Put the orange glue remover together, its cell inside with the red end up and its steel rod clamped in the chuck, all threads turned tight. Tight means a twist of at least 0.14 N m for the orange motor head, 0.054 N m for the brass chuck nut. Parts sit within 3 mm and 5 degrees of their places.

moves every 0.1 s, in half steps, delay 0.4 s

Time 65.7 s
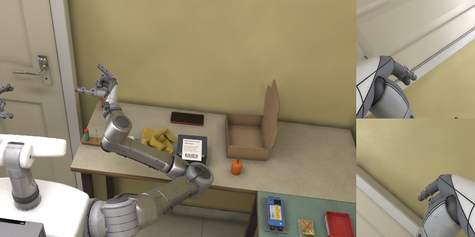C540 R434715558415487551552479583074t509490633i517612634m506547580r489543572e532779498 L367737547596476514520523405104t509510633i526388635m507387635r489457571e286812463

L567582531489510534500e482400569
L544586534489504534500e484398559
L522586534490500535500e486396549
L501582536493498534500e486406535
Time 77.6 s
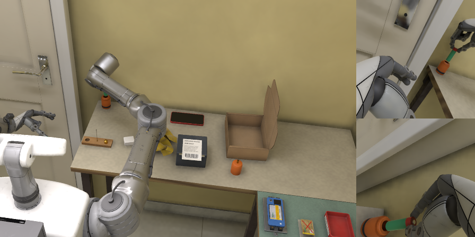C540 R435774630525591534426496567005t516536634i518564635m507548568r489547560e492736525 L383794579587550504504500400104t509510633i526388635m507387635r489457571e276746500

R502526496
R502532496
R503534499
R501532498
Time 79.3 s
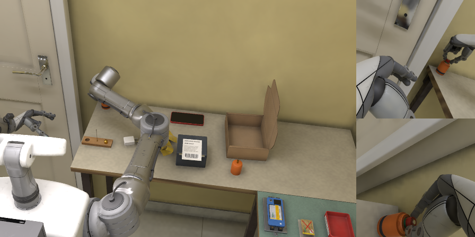C540 R435788630524591535426494567007t516534634i518565635m507548568r489547560e494746525 L383794579587550504504500400094t510503634i526394636m506392635r489457571e276746500

Rt499492500i500509500m500499506r500498505 Li500502499m500505500r500500501
Rt498490500i499512500m500498508 Lt500502499i500502499
Rt498489500i499512500m500498508r500499506 Lt500488500i499506501m500508500r500500498
Ri499508500m499500506r500499506 Lt500501500i500502500m500501500r500500499
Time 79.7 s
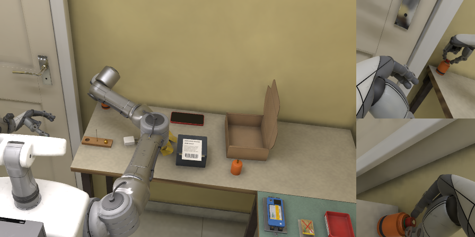C540 R435788630524591535426494567008t516533634i518567635m507548568r489547560e494746525 L383794579587550504504500400082t511498634i526400636m506399635r489457571e276746500

Rt499495500m499501504r500499505 Lt500502500
Rm500501503r500499504 Lr500500501
Li500499500
Rm500500501
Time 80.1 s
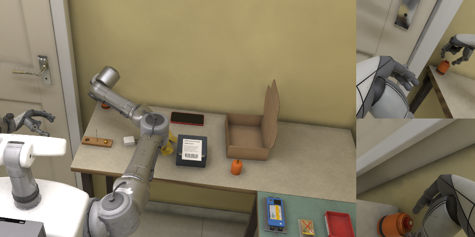C540 R435788630524591535426494567026t514521634i517581635m507546576r489545566e494745525 L383794579587550504504500400067t512489634i525405636m506407635r489457571e276746500

R502496496
R502484496
R501464498
R502440496
R504422495
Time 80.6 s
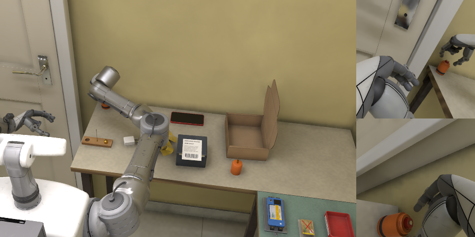C540 R435788630524591535426494567031t513518634i517583635m507547580r489544571e494745525 L383794579587550504504500400074t511494634i526404635m506404635r489457571e276746500

R520416485e508450497
R545422470497500501500
R570442453 L513498491499500502500
R589472442495498502500 L519494491498496504500e513476519
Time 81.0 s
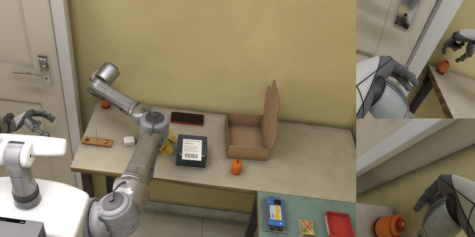C540 R435782630524590535426494567031t513518634i517583635m507547580r489544571e494742525 L383794579587550504504500400074t511494634i526404635m506404635r489457571e276746500

R597492437494498504500 L524490500500492504500e514486522
R599498438494498504500 L524486509500488504500
R597500437492498503500 L525486507497486505500e513546515
R598500435492498503500e585496445 L531482505497484505500e514554517
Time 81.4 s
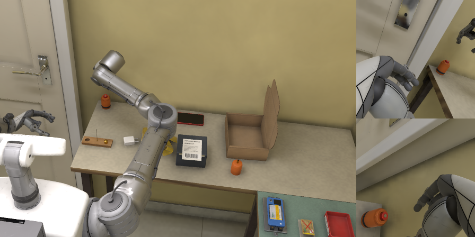C540 R445766623524591534426494567031t513518634i517583635m507547580r489544571e509733520 L384794578587550503504499400074t511494634i526404635m506404635r489457571e277744501

R598500435492498503500e581494438 L537480506499482506500e523546526
R598498435e576494436 L543478507499482506500e533532537
R598504435492500503500e567496436 L546478506498480508500
R597502437492500503500 L548476507498478508500
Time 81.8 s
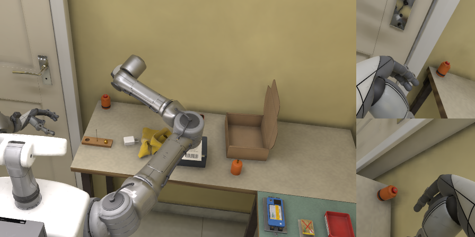C540 R464765610521593531425495566031t513518634i517583635m507547580r489544571e529733508 L389792580584553510513499401074t511494634i526404635m506404635r489457571e279751504

R597500437492498503500 L548476507498478508500
R598498435494498504500 L548476505498480508500
R597498437494498504500 L548478507498480510500
R597500437494498504500 L549478507498480510500
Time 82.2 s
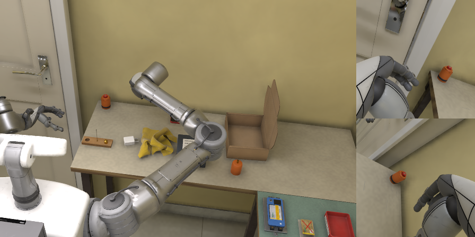C540 R484765597519594528425496566031t513518634i517583635m507547580r489544571e544731493 L397788582580557521526498404074t511494634i526404635m506404635r489457571e286757512

R597500437493498501500e537488429 L549480509497478507500
R597500437493498501500e532480427 L546482515497478507500
R596500436492498503500e526482428 L544484520498480508500
R596498436e523490431 L542488524499482506500
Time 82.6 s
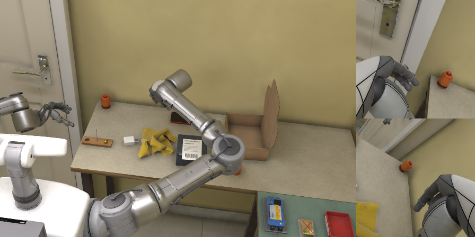C540 R502765586517595525424497565031t513518634i517583635m507547580r489544571e553730481 L406784584573561530539499408074t511494634i526404635m506404635r489457571e296758520

R595498438495500502500e519490436 L540492532500484504500
R593498437492498503500 L541498541499488502500
R593498437492498503500 L535502547499492502500e560490523
R593498437495498502500 L530504549500494500500e549488518
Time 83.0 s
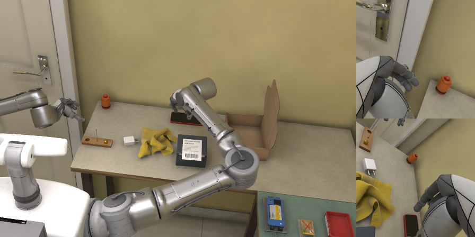C540 R525766571515597521423498564031t513518634i517583635m507547580r489544571e562726460 L416780589564566540554500416074t511494634i526404635m506404635r489457571e315757532

R593500437495498502500 L527504547502494501500
R592502439493500501500 L522506543503494499500
R589512442489500504500 L520506538501496498500
R585526445485500509500 L515504534501496498500
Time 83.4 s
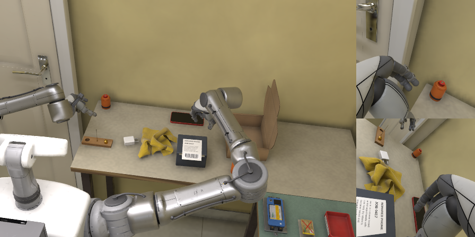C540 R545766558513598518422499563031t513518634i517583635m507547580r489544571e564723446 L425780598559568544560500420074t511494634i526404635m506404635r489457571e327755537

R575534451483500512500 L513502528500496500500
R562536460483500512500 L511502523
R547532471485500509500 L508502517500498500500
R532524479489500506500 L504500511
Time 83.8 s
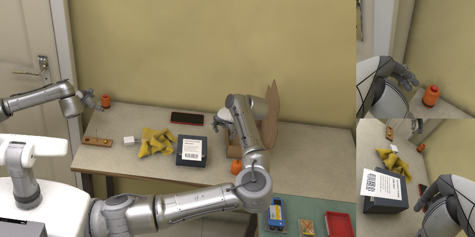C540 R564768545510599513422499562031t513518634i517583635m507547580r489544571e565722440 L430782607557567547563500422074t511494634i526404635m506404635r489457571e335755539

R517512486494500504500 L501498507503498499500
R506504492497500501500 L499498502
hold
hold
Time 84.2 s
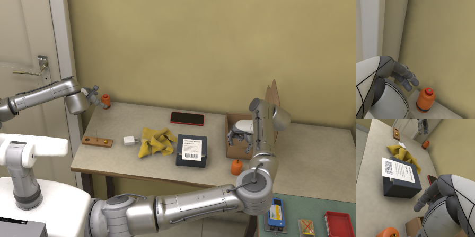C540 R576775537501600502422499562031t513518634i517583635m507547580r489544571e565725442 L433783612556567548565500424074t511494634i526404635m506404635r489457571e339755540

hold
hold
hold
R496496500 L497496497
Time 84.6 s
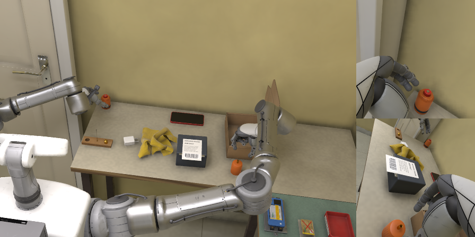C540 R578777536500600501422500562031t513518634i517583635m507547580r489544571e565725443 L433783613556567549565501424074t511494634i526404635m506404635r489457571e339755540

hold
L496496498
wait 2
Ri500501500
Rt499497501i500505501m500500505
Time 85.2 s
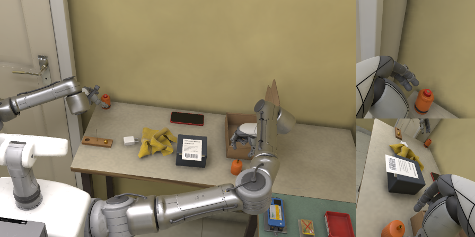C540 R578777536500600500422500562031t513518634i517583635m507547580r489544571e565726443 L433782613556567549565501424074t511494634i526404635m506404635r489457571e339755540

Rt498489502i503514502m499505524
Rt497479500i505519501m499530546
Rt496477498i508522498m500556547
Rt497483497i506515497m501557528
Ri504509498m502534507
Rm501516500
Rt500499500
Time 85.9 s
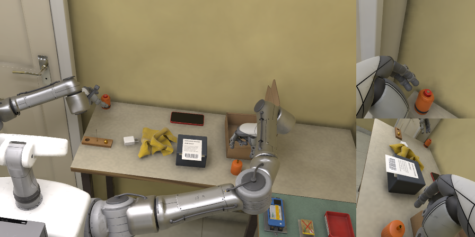C540 R578777536500600500422500562063t511503635i520600637m505562618r489544571e565726443 L433782613556567549565501424074t511494634i526404635m506404635r489457571e339755540

hold
R497498497t501504501i500496501m500498500 Li500501500m500501500
R495508497t501508501i500493501m500494500 L498502510502500496500t501497500i500505500m500505500
R493522501t502510500i500490500m500491500 L496508527506500492500t501496500
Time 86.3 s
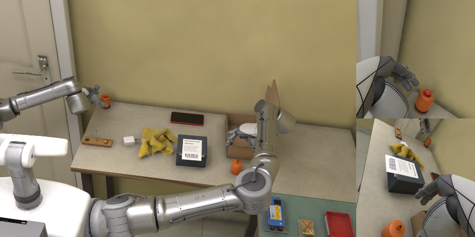C540 R578777536500600500422500562104t509490633i526613635m507611635r489544571e565726443 L433782613556567549565501424074t511494634i526404635m506404635r489457571e339755540

R492536503t502511500i500490500m500490500 L497516545510498487500i500505500m500505500
R491544505t502510500i500490500m500489500 L499520555514498484500t501496500i500504500m500504500
R492550503t502510500i500490500m500489500 L502534549514498484500t501496500
R493550501500500500500t502511500i500489500m500489500e500514513 L504546539513498486500t501496500i500502500
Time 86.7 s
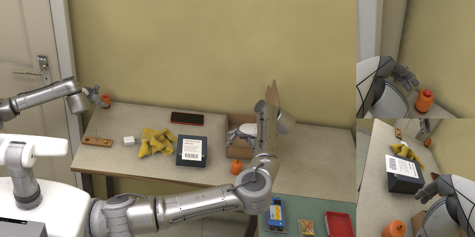C540 R577778536500600501422500562096t510496634i525607636m507608635r489544571e565726443 L433783614557565549565500424070t511493634i525407635m506407635r489457571e339757540

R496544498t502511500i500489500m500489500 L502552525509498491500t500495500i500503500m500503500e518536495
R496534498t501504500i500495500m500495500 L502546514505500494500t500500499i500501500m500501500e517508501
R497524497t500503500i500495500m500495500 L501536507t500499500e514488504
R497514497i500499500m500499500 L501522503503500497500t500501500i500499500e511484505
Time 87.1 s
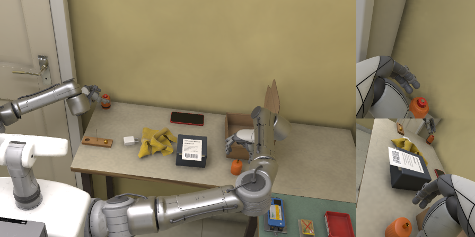C540 R576787537500600500422500562073t511507634i525595635m507596635r489544571e566728444 L433787624562556554566500425061t512489634i525411635m506411635r489457571e340761539

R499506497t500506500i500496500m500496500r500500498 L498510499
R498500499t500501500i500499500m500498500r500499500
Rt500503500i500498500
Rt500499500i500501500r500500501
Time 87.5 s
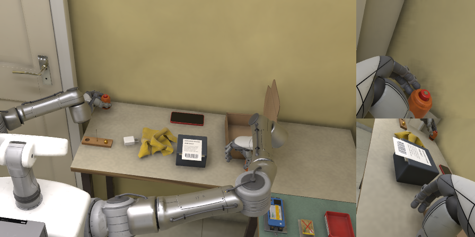C540 R576795537500600500422500562055t513516634i525586635m507587635r489544571e566730444 L434797629565551557566500425057t513486634i525413635m506413635r489457571e343764539

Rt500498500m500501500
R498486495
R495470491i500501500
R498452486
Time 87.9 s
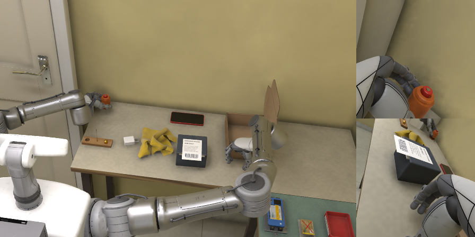C540 R576796537500600500422500562048t513519634i525583635m507584635r489543571e566730444 L434799629565550558566500425057t513486634i525413635m506413635r489457571e343763539

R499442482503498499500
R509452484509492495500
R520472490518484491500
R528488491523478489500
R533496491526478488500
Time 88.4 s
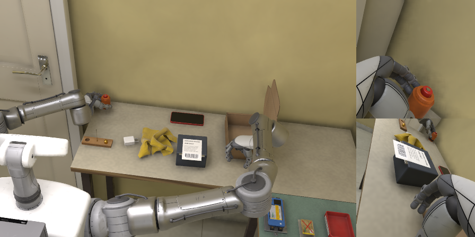C540 R576789535500600501422500562051t513517634i525584635m507585635r489544571e566727441 L434799629565550558566500425057t513486634i525413635m506413635r489457571e343763539

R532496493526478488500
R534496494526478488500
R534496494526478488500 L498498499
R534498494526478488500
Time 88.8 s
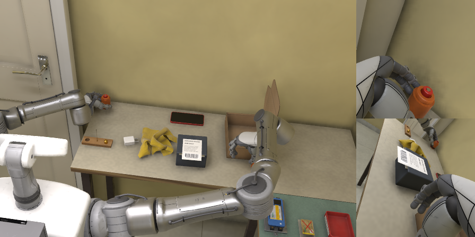C540 R580785534505599512416498554051t513517634i525584635m507585635r489544571e566726438 L434799629565550557566500425057t513486634i525413635m506413635r489457571e343763539

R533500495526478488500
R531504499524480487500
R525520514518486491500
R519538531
